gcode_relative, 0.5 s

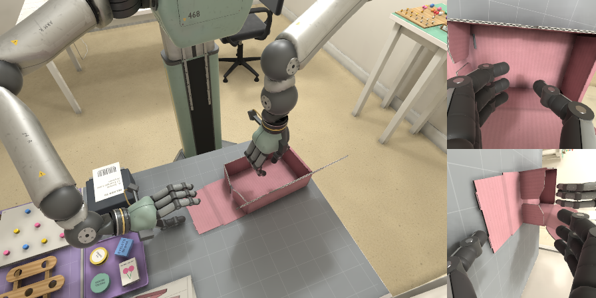R 514 -274 69, 0 92 -40, 0 40 92, 93, tips 0 -57 145, 23 54 147, 0 54 147, -23 54 147. L 507 -21 104, -1 0 -100, 0 100 0, 31, tips 0 25 145, 23 -25 146, 0 -24 146, -23 -25 146. Base. Camera 846 -313 686, -58 27 -77, 45 89 -2

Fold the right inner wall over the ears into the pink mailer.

T1 G91 G1 X0.0 Y0.0 Z0.0 A0.0 B0.0 C0.0 S92.9
T2 G91 G1 X-15.5 Y-96.0 Z-11.3 A0.0 B0.0 C0.0 S32.5
